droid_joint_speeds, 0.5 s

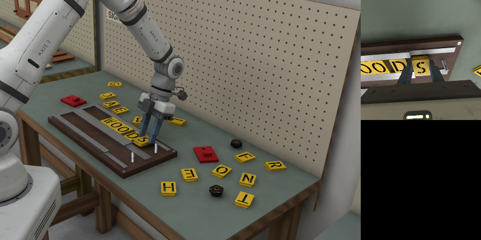R joints 42 36 105 0 58 0, 398 -300 44, -25 23 -94, -67 -74 0, 37. Torso joints 499. Base. Camera -721 -470 651, 90 6 -43, 9 -99 6

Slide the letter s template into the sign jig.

[0.00, 0.01, 0.01, -0.01, -0.05, 0.02, 0.72, 0.000, 0.000, 0.000, 0.000]
